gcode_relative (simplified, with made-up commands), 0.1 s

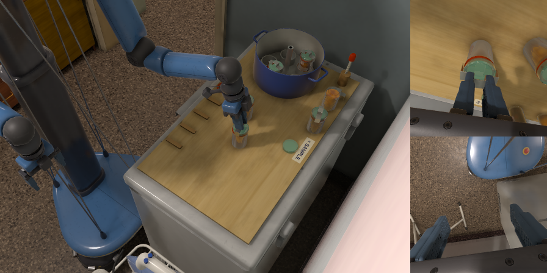R 174 -215 953, 0 0 -100, 0 100 0, 94. L 554 276 977, 24 4 -97, -17 99 0, 17. Base. Camera 922 -406 2000, -34 46 -82, 81 59 -1

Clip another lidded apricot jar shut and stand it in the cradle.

T2 G91 G1 X0.3 Y0.3 Z-3.8 A0.0 B0.0 C0.0 S0.0
